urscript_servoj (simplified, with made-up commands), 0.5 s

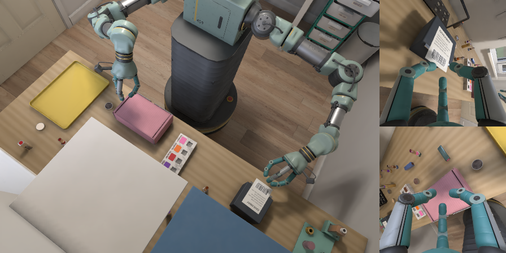R joints 78 27 -54 106 110 -129 -88, 575 -98 176, 44 16 -88, -83 -31 -47, 30, tips 0 -23 147, 20 12 146, -20 11 147. L joints 51 91 -66 85 -41 36 -77, 520 558 101, 79 -35 -50, 46 -20 87, 31, tips 0 24 146, 21 -12 146, -21 -12 146. Torso joints 253. Base. Camera 872 332 1035, -35 -15 -92, -54 84 7
right: servoj([1.3531, 0.4678, -0.9510, 1.8475, 1.9135, -2.2580, -1.5392])
right: rq_move(201)
right: set_thumb([0.000, -0.023, 0.147])
right: set_index([0.020, 0.012, 0.146])
right: set_middle([-0.020, 0.011, 0.147])
left: servoj([0.8859, 1.5831, -1.1486, 1.4831, -0.7145, 0.6319, -1.3521])
left: rq_move(199)
left: set_thumb([0.000, 0.024, 0.146])
left: set_index([0.021, -0.012, 0.146])
left: set_middle([-0.021, -0.012, 0.146])
set_torso([0.253])
set_base([0.000, 0.000, 0.0000])

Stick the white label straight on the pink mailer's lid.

right: servoj([1.3526, 0.4687, -0.9500, 1.8481, 1.9137, -2.2572, -1.5397])
right: set_index([0.020, 0.012, 0.147])
left: servoj([0.8784, 1.4996, -1.1580, 1.4044, -0.7131, 0.6207, -1.3870])
set_base([0.000, 0.000, -0.0002])
